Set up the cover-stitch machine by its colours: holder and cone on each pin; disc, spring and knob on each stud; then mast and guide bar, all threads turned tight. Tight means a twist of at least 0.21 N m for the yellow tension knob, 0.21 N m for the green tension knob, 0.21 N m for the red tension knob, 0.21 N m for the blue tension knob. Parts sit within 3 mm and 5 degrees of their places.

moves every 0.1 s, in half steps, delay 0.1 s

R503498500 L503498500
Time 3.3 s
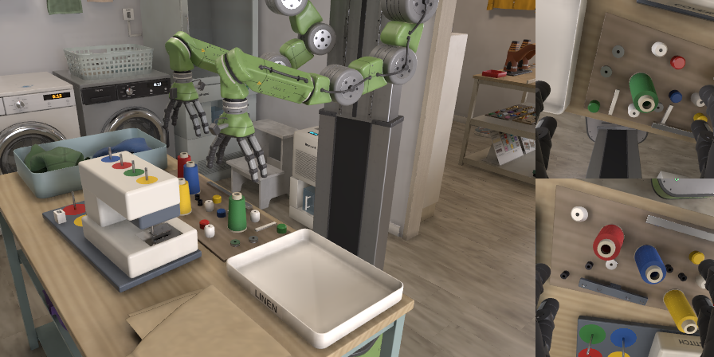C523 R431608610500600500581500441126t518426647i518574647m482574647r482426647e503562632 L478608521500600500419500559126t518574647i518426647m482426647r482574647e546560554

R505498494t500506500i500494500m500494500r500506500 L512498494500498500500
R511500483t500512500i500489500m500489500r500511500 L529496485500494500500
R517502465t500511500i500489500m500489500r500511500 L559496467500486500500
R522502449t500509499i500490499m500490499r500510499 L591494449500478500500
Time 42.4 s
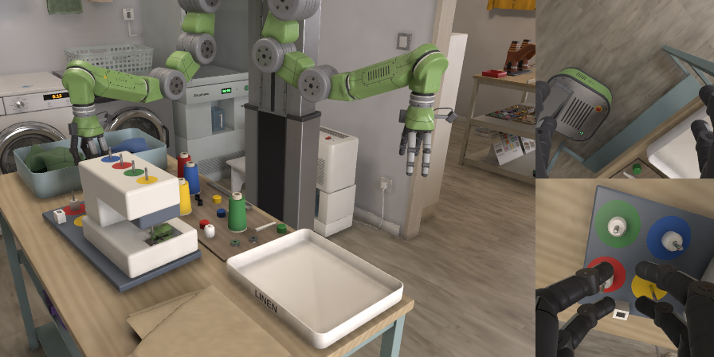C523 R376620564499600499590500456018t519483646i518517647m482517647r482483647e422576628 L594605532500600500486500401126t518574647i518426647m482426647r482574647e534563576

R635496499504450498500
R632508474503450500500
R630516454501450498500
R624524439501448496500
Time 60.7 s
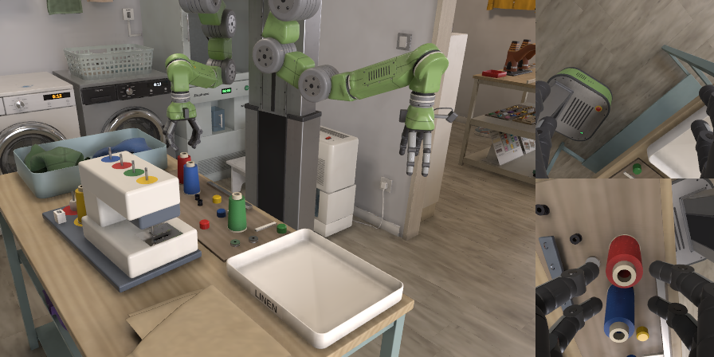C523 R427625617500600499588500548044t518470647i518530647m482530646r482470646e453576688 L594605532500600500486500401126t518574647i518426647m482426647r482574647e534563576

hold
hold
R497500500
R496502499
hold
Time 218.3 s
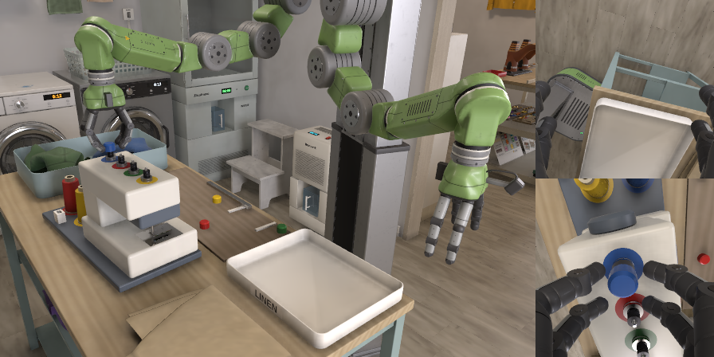C523 R400592521500600500570500571033t518476646i518524646m482524647r482476647e458541571 L584605434500600500439500421126t518574647i518426647m482426647r482574647e554564501

R516498505500384500500
R516498512500386500500
R512500514500400500500
R507500513500420500500
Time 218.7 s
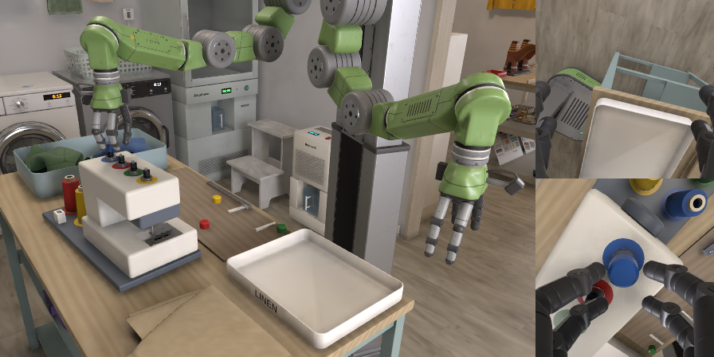C523 R403592523500600500495500600033t518476646i518524646m482524647r482476647e461540572 L584605434500600500439500421126t518574647i518426647m482426647r482574647e554564501

R503506510500454500500
R501510506
R502508504
hold
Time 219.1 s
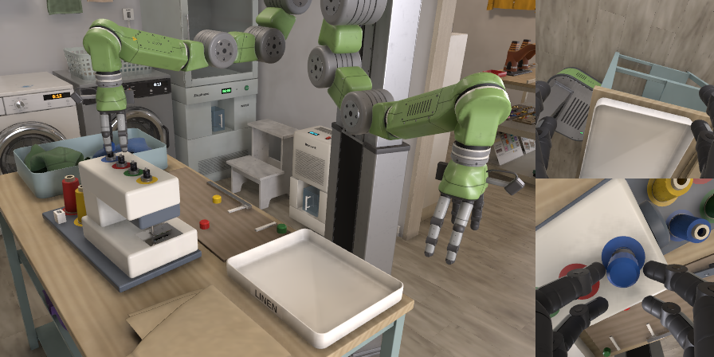C523 R403594524500600501475499597033t518476646i518524646m482524647r482476647e461541573 L584605434500600500439500421126t518574647i518426647m482426647r482574647e554564501

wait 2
Rt500505500i500496500m500495500r500505500
hold
Rt500505500i500495500m500495500r500505500
Rt500499500i500496500m500495500r500505500
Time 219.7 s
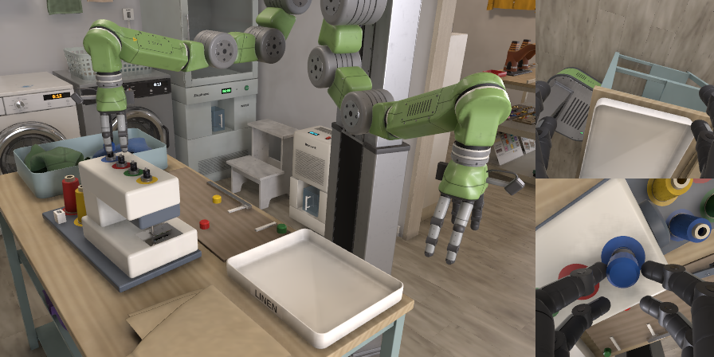C523 R403594524500600500475500597026t518479647i518521646m482520647r482480647e461541573 L584605434500600500439500421126t518574647i518426647m482426647r482574647e554564501

Ri500495500m500495500r500505500
Ri500501500m500495500r500505500
Ri500501500m500495500r500505500
Rm500495500r500505500
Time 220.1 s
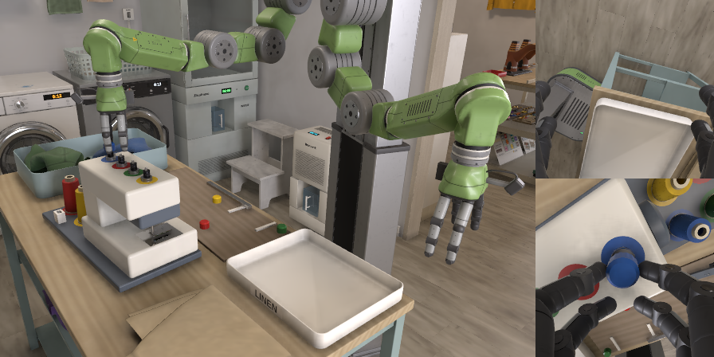C523 R403594524500600501475499597026t518478647i518520647m482515647r482485647e461541573 L584605434500600500439500421126t518574647i518426647m482426647r482574647e554564501

Rm500494500r500505500
Rm500494500r500505500
Rm500494500r500505500
Rm500495500r500505500
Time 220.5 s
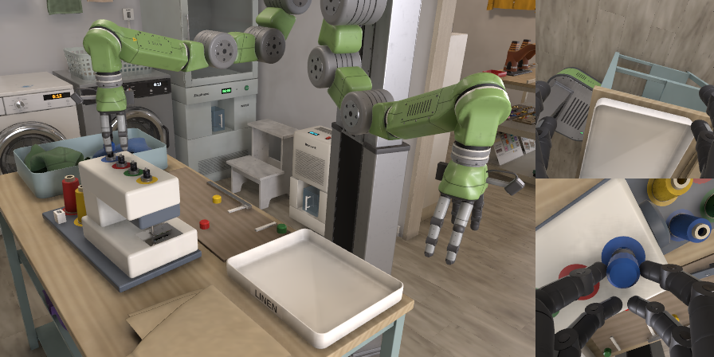C523 R403594524500600501475499597027t518478647i518521647m482508647r482491647e461541573 L584605434500600500439500421126t518574647i518426647m482426647r482574647e554564501

Rt500508498i500489497m500491496r500509496
Rt500521492i500471487m500473483r500526484
Rt500504499i500494498m500492497r500507497
Rt500516493i500477490m500476486r500523487
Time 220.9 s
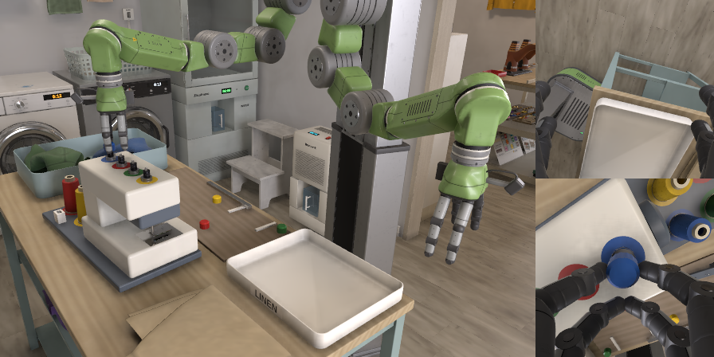C523 R403594524500600501475499597021t518480646i518518646m482505646r482494646e461541573 L584605434500600500439500421126t518574647i518426647m482426647r482574647e554564501

Rt500528486i500462478m500462472r500538473
Rt500533482i500456471m500456464r500543465
R501498498499520502500i500456471m500457464r500543465
R502498494499558502500
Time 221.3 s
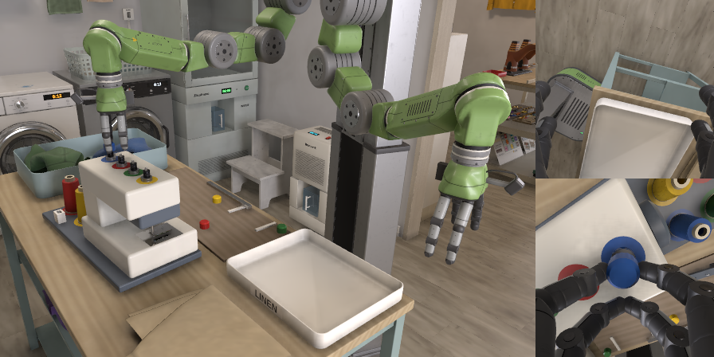C523 R403594524500600501475499597020t518481646i518517646m482504646r482495646e461541573 L584605434500600500439500421126t518574647i518426647m482426647r482574647e554564501

R500496490498586499500m500457464
R497496488498594499500
R496496489500594500500
R493496489499594502500
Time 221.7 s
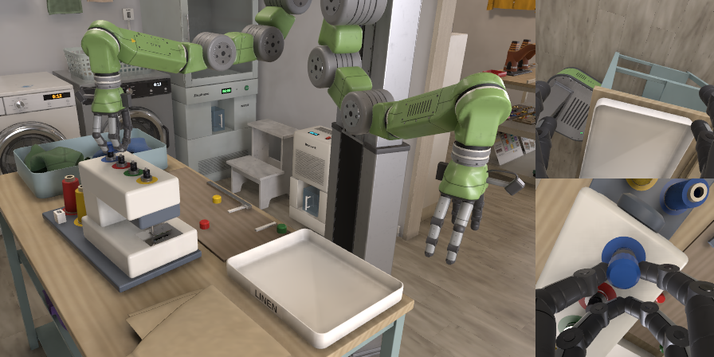C523 R403594521501600500539500592020t518482646i518517646m482504646r482495646e460542571 L584605434500600500439500421126t518574647i518426647m482426647r482574647e554564501

R491496493499594502500
R489496494500594500500
R487496497500594500500
R487496500500596503500
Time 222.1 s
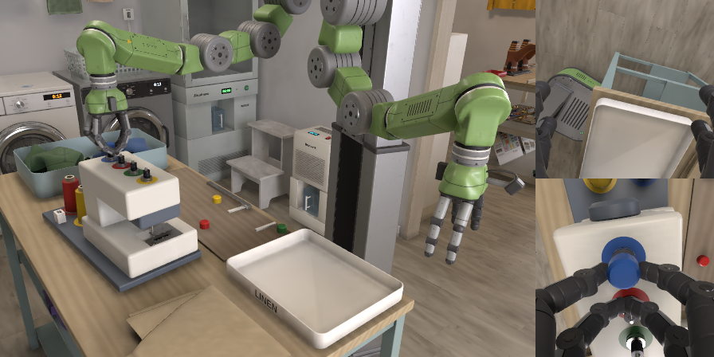C523 R400594518501600500589499545020t518482646i518517646m482504646r482495646e457542569 L584605434500600500439500421126t518574647i518426647m482426647r482574647e554564501

R486496502500596503500
R486496505500594500500
R487496507500594500500
R487496510500594500500
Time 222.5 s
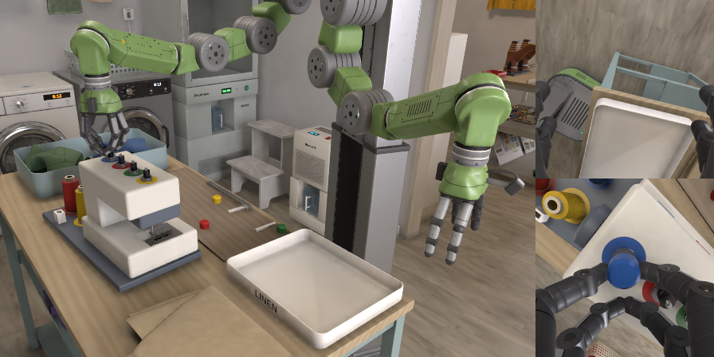C523 R397594518501600500597499475020t518482646i518517646m482504646r482495646e455541568 L584605434500600500439500421126t518574647i518426647m482426647r482574647e554564501

R490496513499594502500
R491496515500596503500
R492496517500596500500
R494496518500596500500
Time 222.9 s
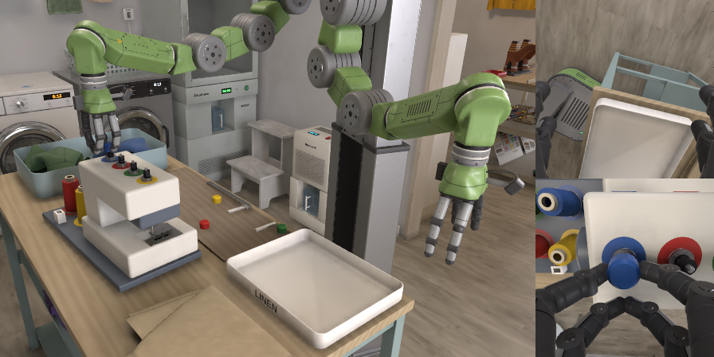C523 R395594520500600500557500418020t518482646i518518646m482504646r482495646e454542569 L584605434500600500439500421126t518574647i518426647m482426647r482574647e554564501

R498496519500594500500
R500496520500596500500
R502496517500576500500
R508498509501536498500t502530483i499456470
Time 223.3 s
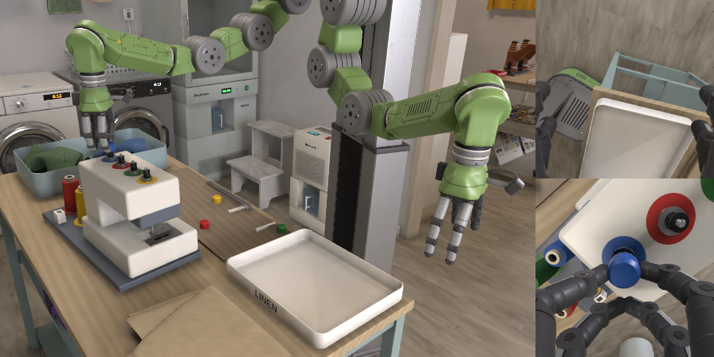C523 R393594522499600500498500400019t517482645i518517646m482504646r482495646e453544570 L583605434500600500439500421126t518574647i518426647m482426647r482574647e554564501

R512496504501510498500
hold
hold
R505496504500500500500t502529484i499456470
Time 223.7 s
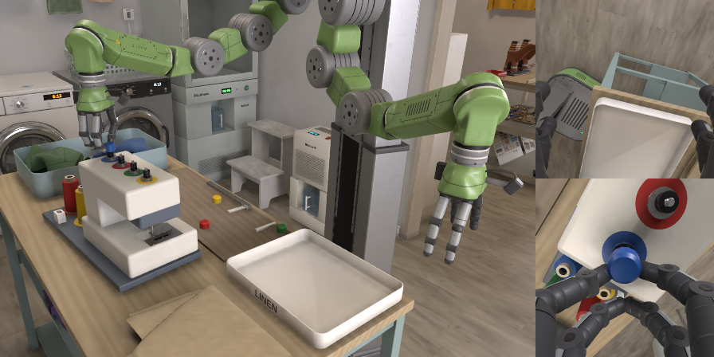C523 R392594523499600500482500402018t517483645i518517646m482504646r482495646e454545571 L583605434500600500439500421126t518574647i518426647m482426647r482574647e554564501

Ri499456470
R508496503i499456470
Ri499456470
Rt501518492i499471485m500471481r500529482
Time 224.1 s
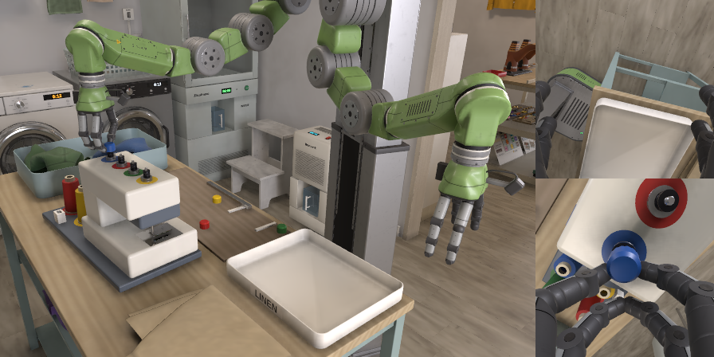C523 R392594523499600500482500402017t518483645i518517646m482504646r482495646e453545571 L583605434500600500439500421126t518574647i518426647m482426647r482574647e554564501

Rt500503499i500494499m500494498r500506498
Rt500499500i500501500m500501500r500499500
Rt500499500i500501500m500502500r500498500
Rt500499499i500501499m500502499r500498499
Rt500499499i500501499m500502499r500498499
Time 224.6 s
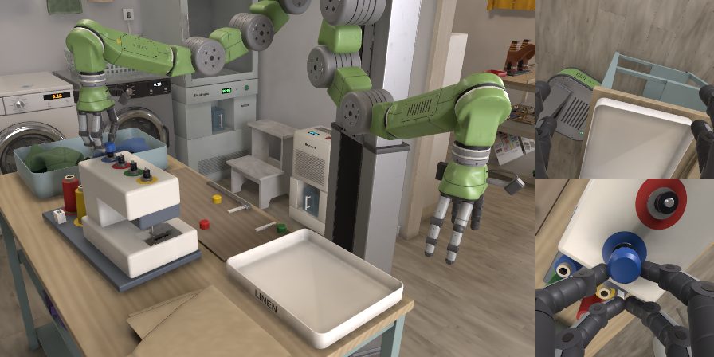C523 R393594524499600500481500402023t517481646i518520647m482507647r482492647e453545571 L584605434500600500439500421126t518574647i518426647m482426647r482574647e554564501

Rt501493500i500506500m500510500r500490500
Rt501490501i500508500m500516500r500484501
Rt501493501i500505500m500515500
Rt500499501i500501500m500509500
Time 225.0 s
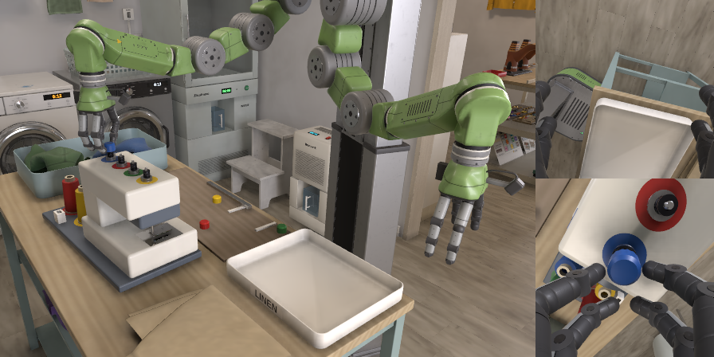C523 R393594523499600500482500402038t518472646i518526646m482518646r482481647e453544570 L584605434500600500439500421126t518574647i518426647m482426647r482574647e554564501

R505490504t500503500i500498500
R508470503498498499500t500504500
R516454505498496499500
R530448513500490500500
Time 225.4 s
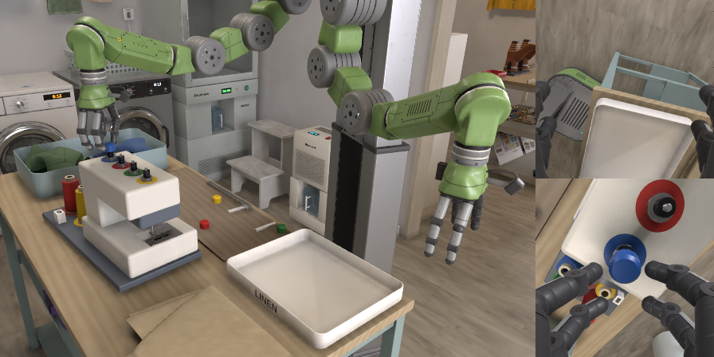C523 R394589523500600500483500402035t518475646i518525646m482524646r482476647e454544571 L584605434500600500439500421126t518574647i518426647m482426647r482574647e554564501

R550460521501478498500
R571488530501462498500
R584512535501446498500
R590534537501428498500
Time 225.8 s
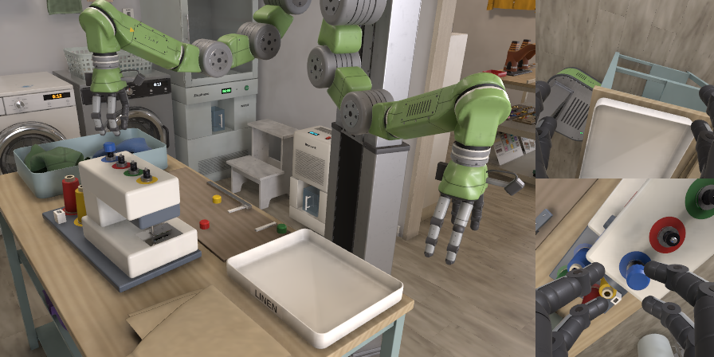C523 R403584527499600500499500400034t518475646i518525646m482524646r482476647e460548574 L584605434500600500439500421126t518574647i518426647m482426647r482574647e554564501

R590548534501414498500
R586562526501406498500
R580570521501406498500
R575576515503406500500
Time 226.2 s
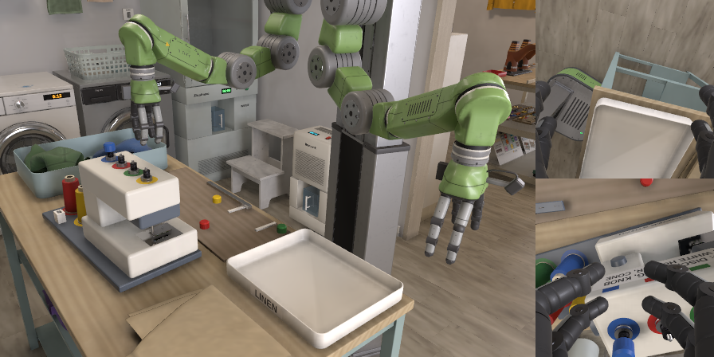C523 R424595534499600499563500423034t518475646i518525646m482524646r482476647e479561585 L584605434500600500439500421126t518574647i518426647m482426647r482574647e554564501

R570580511501406498500
R564584509501406498500
R561588507501408498500
R559590505500410500500
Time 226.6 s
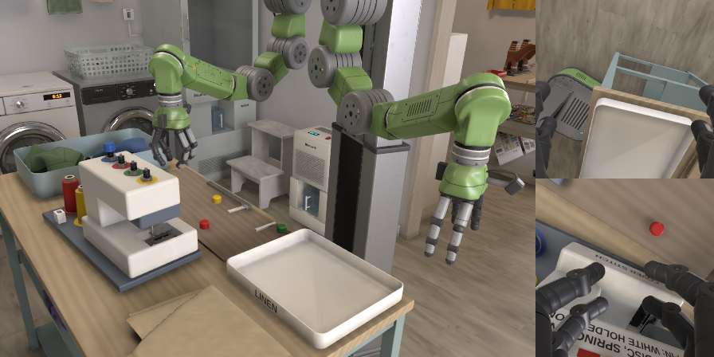C523 R439613536500600500599500483034t518475646i518525646m482524646r482476647e490570592 L584605434500600500439500421126t518574647i518426647m482426647r482574647e554564501

R559596505500412500500
R555600505500426500500
R546598503498448499500
R530578503497470500500
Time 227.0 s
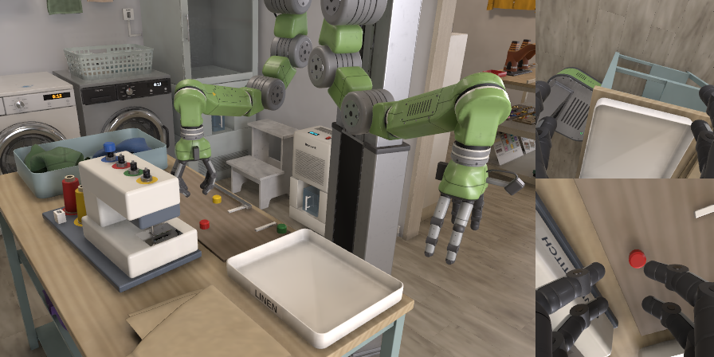C523 R451635537500600501591500542034t518475646i518525646m482524646r482476647e498578598 L584605434500600500439500421126t518574647i518426647m482426647r482574647e554564501

R513554503497488500500
R503526502
R500508503
hold
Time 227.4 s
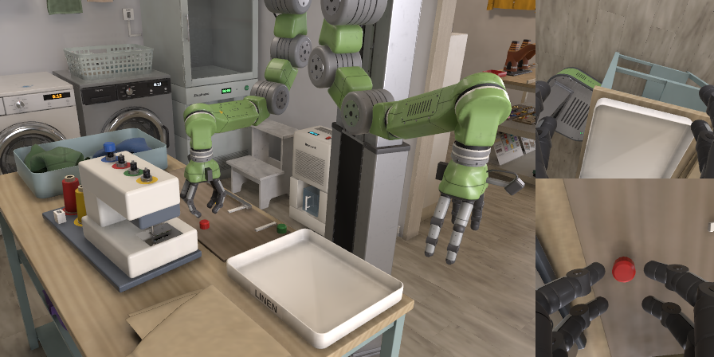C523 R454645537500600500586500551034t518475646i518525646m482524646r482476647e499580599 L584605434500600500439500421126t518574647i518426647m482426647r482574647e554564501

hold
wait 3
R500500500
hold
hold
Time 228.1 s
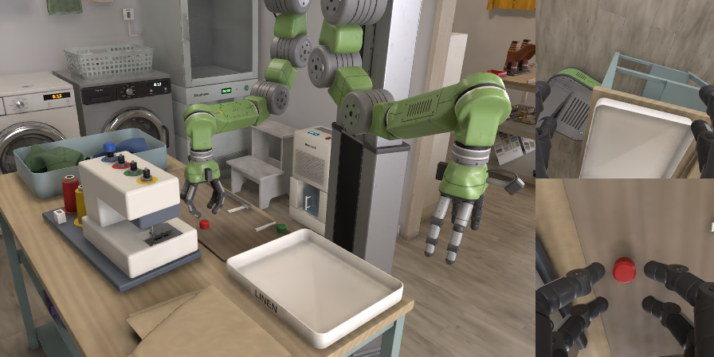C523 R454645537500600500586500550034t518475646i518525646m482524646r482476647e499580599 L584605434500600500439500421126t518574647i518426647m482426647r482574647e554564501

hold
R500514503t500504500i500496500m500495500r500506499e500518500
R500528503e498518499
R500536503t500504500i500496500r500505500
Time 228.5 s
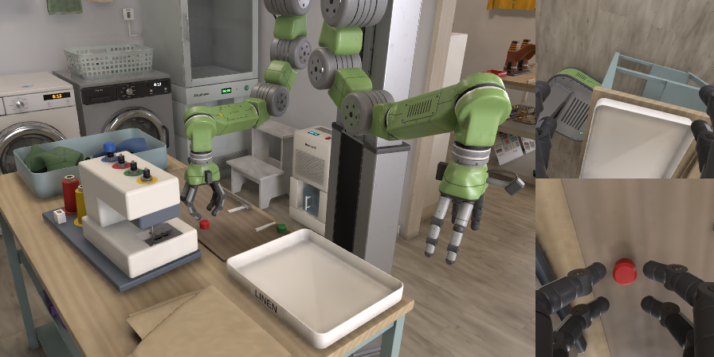C523 R454648537500600500586500550028t518478646i518522646m482521646r482480646e499582599 L584605434500600500439500421126t518574647i518426647m482426647r482574647e554565501

R500536500t500504500i500496500m500496500r500503500
R502532501t500504500i500496500
R502520501t500503499i500494498m500494498r500506498
R500510503t500512495i500482493m500481492r500519492
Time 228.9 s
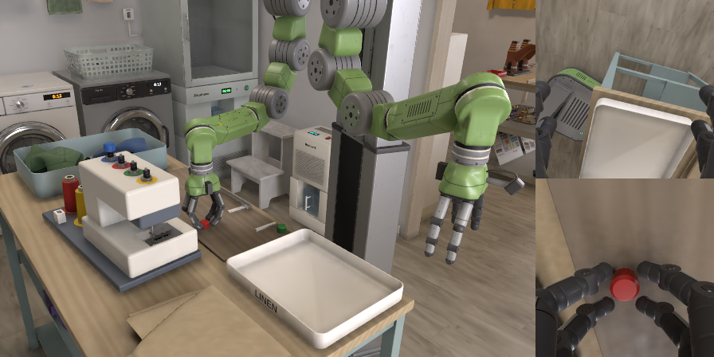C523 R454655537500600500586500550020t518483646i518518646m482517646r482482646e499583599 L584605434500600500439500421126t518574647i518426647m482426647r482574647e554565501

R500502503t500501500i500498500m500498500r500502500
Rt500507498i500491497m500491497r500508497
Rt500494503i500509504m500511504r500490504
Rt500493503i500509504r500489504
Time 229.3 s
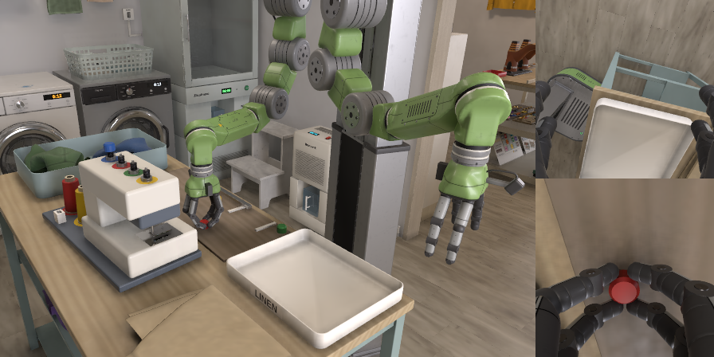C523 R454655537500600500586500550005t518489644i518510644m482508643r482491643e499583599 L584605434500600500439500421126t518574647i518426647m482426647r482574647e554565501

Rt500492503i500511504m500512504r500488504
Rt500502501i500499501m500499501r500500501
Rt500507500i500493500m500495500r500506500
Rt500508499i500492499m500493499r500507499
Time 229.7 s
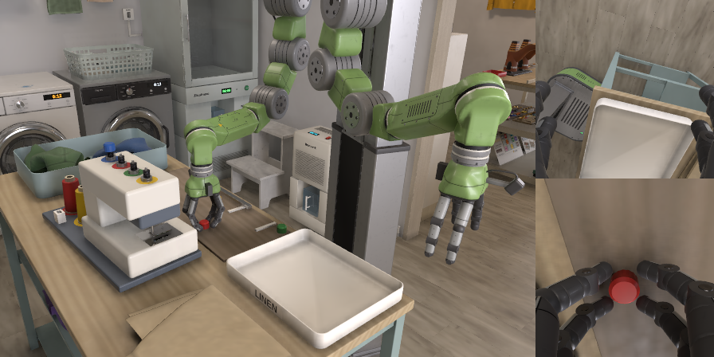C523 R454655537500600500586500550015t518485647i518516648m482516647r482484647e499583599 L584605434500600500439500421126t518574647i518426647m482426647r482574647e554565501

Rt500507499i500493499m500494499r500507499
Rt500506499i500493499m500494499r500506499
Rt500505500i500494500m500495500r500506500
Rt500499500i500494500m500501500r500505500
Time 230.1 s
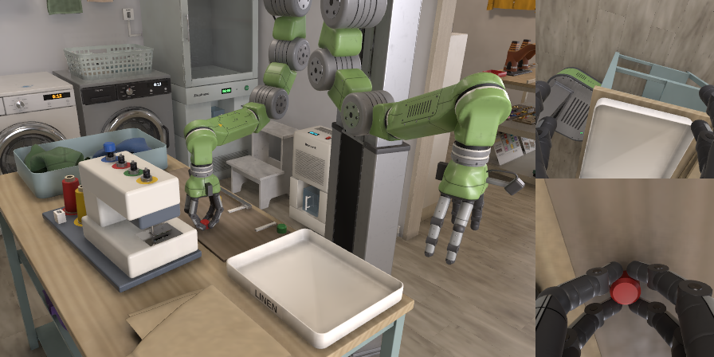C523 R454655537500600500586500550001t518492647i518509647m482510647r482490647e499583599 L584605434500600500439500421126t518574647i518426647m482426647r482574647e554565501

Rt500503498i500495497m500496498r500504498
Rt500506497i500492495m500491496r500508496
Rr500507496
R500496503t500506498i500493497
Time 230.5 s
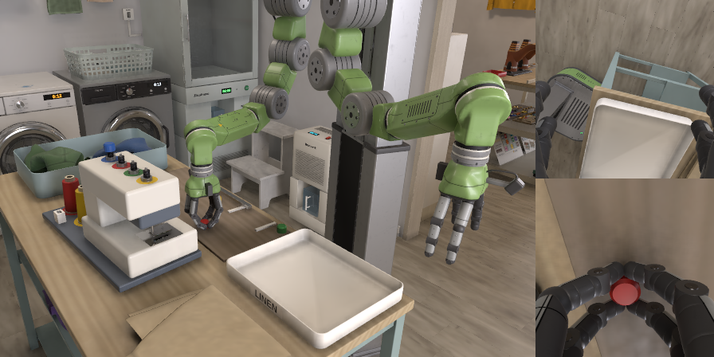C523 R454655537500600500586500550000t518493646i518506646m482508646r482493646e499583599 L584605434500600500439500421126t518574647i518426647m482426647r482574647e554565501

R499484502t500503499i500495499m500496499r500504499
R496464499500496500500
R485436496500484500500i500495498
R474412495500468500500r500504498
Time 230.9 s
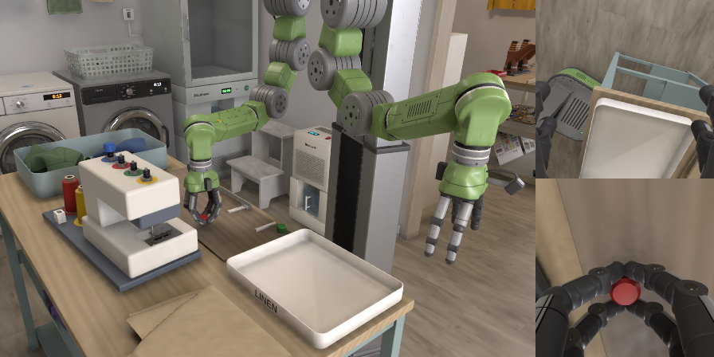C523 R452647536500600500584500555000t519493646i518507647m482508646r482493646e498582598 L584605434500600500439500421126t518574647i518426647m482426647r482574647e554565501

R466396494500438500500t500505498i500494497m500494497r500505497
R462388491502410501500i500493497r500506497
R460388489502394501500t500506498i500492497m500493497r500507497
R459392488501388498500
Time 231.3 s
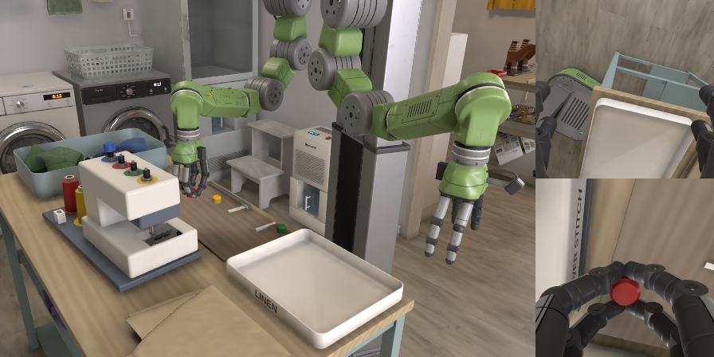C523 R444624534499600500537501593000t519494646i518507646m482507645r482493646e493572593 L584605434500600500439500421126t518574647i518426647m482426647r482574647e554565501

R455394486501386498500
R452398483500388500500
R447404477500388500500i500492496
R439410468500388500500
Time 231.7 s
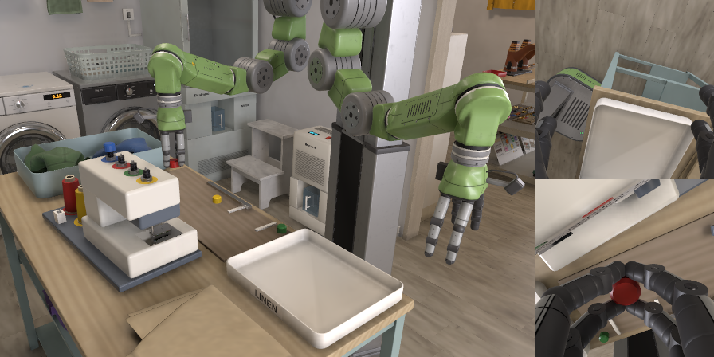C523 R435604530500600500465500594000t519494646i518507647m482507646r482493646e486561588 L584605434500600500439500421126t518574647i518426647m482426647r482574647e554565501

R427420453500394500500
R417434443499406502500
R417456441499434502500
R425478447499466502500
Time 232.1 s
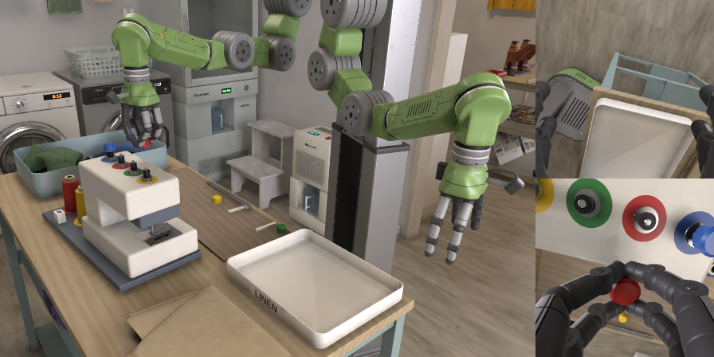C523 R416588517501600501409500542000t519494646i518507646m482507645r482493646e469537572 L584605434500600500439500421126t518574647i518426647m482426647r482574647e554565501

R450502463499486502500
R475520480
R494520495
R500508503
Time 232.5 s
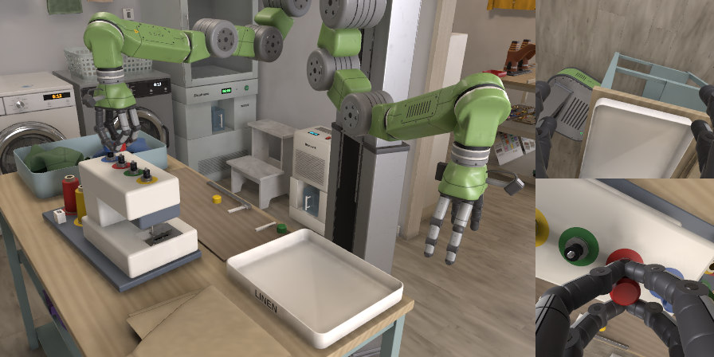C523 R408589511501600501407500536000t519494646i518507646m482507645r482493646e462532566 L583605433500600500439500421126t518574647i518426647m482426647r482574647e554565501

Rt500504498i500493497m500495498r500505498
Rt500503499i500494498m500496499r500504499
hold
Rt499503498
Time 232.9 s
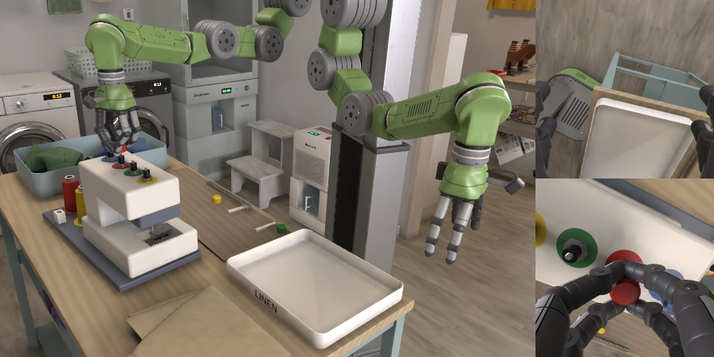C523 R408590511500600500407500536000t519494647i518507647m482508646r482493646e462533566 L584605434500600500439500421126t518574647i518426647m482426647r482574647e554565501

hold
R503500502
hold
hold
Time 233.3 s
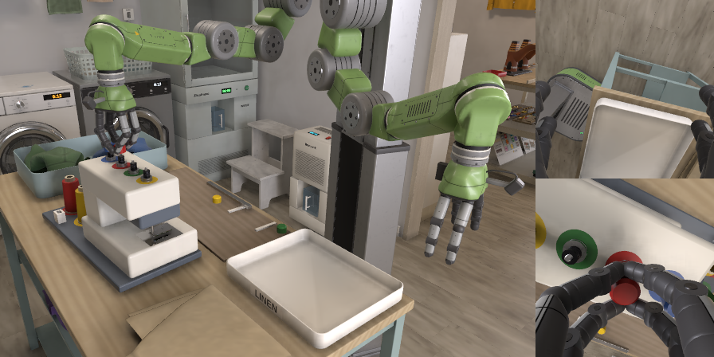C523 R409590511500600500407500536000t518493646i518506646m482508646r482493646e463534566 L584605434500600500439500421126t518574647i518426647m482426647r482574647e554565501

hold
R500504503
R502512504
R502514504
R502510504500506500500
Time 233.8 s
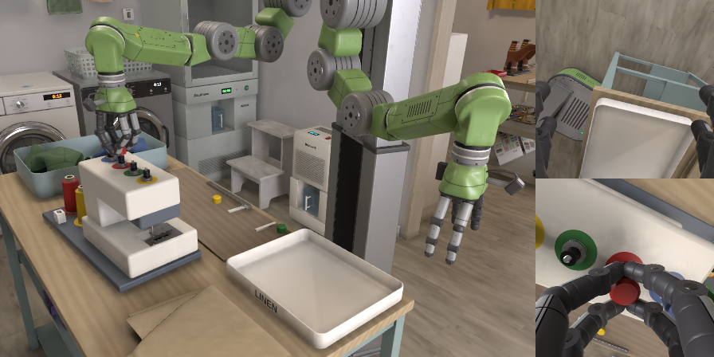C523 R409592511500600500407500536000t518493646i518506646m482508646r482493646e463535566 L584605434500600500439500421126t518574647i518426647m482426647r482574647e554565501

R502506504500532500500r500505498
R502506504500564500500t500505498i500494497m500495497r500506497
R500504503500592500500i500493497m500494497
R500502503500608500500t500506498i500493497r500506498 L500498503
